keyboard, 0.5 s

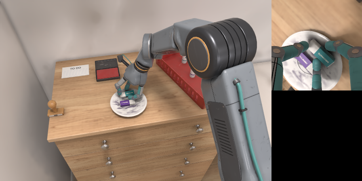R -50 648 586, -41 91 2, 85 37 37, 36, tips 0 -26 146, 23 13 146, -23 13 147. Camera 682, -1 74 68, 100 1 0

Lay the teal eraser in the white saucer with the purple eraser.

> d8 r59 s13 z24 thumb 0 -16 0 index 14 9 0 middle -15 8 0
